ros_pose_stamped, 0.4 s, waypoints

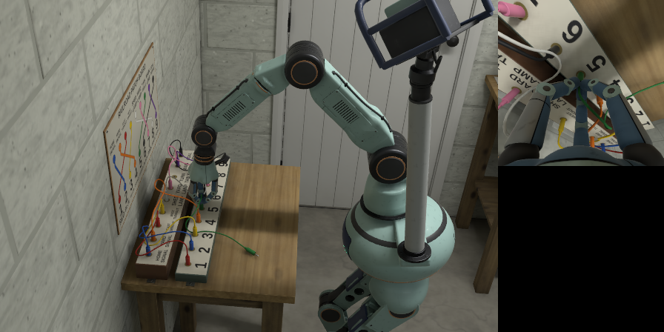R 518 2 71, 7 -1 -100, -34 94 -4, 0, tips 0 -11 147, 4 5 146, -6 5 146. Base. Camera 253 1469 1239, 7 -82 -57, -100 -9 2
pose: {position: {x: 0.5176, y: 0.0024, z: 0.0707}, orientation: {x: -0.171, y: 0.985, z: -0.012, w: 0.032}}
gripper: {position: 0.0004}
thumb: {thumb_x: 0.0000, thumb_y: -0.0106, thumb_z: 0.1472}
index: {index_x: 0.0040, index_y: 0.0046, index_z: 0.1460}
middle: {middle_x: -0.0062, middle_y: 0.0049, middle_z: 0.1464}
base: {forward: 0.0000, left: 0.0000, turn_left: 0.000}

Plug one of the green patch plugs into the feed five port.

pose: {position: {x: 0.5176, y: 0.0028, z: 0.0718}, orientation: {x: -0.169, y: 0.985, z: -0.006, w: 0.029}}
gripper: {position: 0.0107}
thumb: {thumb_x: 0.0000, thumb_y: -0.0172, thumb_z: 0.1458}
index: {index_x: 0.0089, index_y: 0.0071, index_z: 0.1459}
middle: {middle_x: -0.0113, middle_y: 0.0075, middle_z: 0.1462}
base: {forward: -0.0003, left: 0.0000, turn_left: 0.000}
